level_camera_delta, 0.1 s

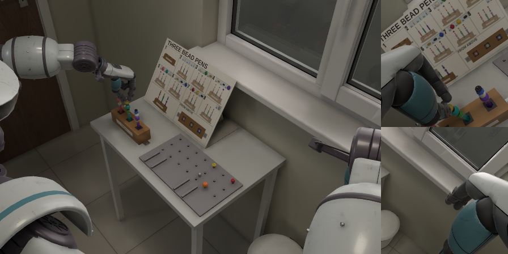R 345 648 507, -1 100 -1, 64 1 77, 119, tips 21 -14 152, 30 130 154, 6 130 155. L -251 929 1207, 3 100 3, -80 4 -59, 0, tips 17 -46 153, 27 -68 155, 9 -56 87. Base. Camera 1823, 0 67 74, 100 0 0

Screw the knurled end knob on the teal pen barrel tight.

R500500500 L500500501t500487498i502510497m500500500 B500500500
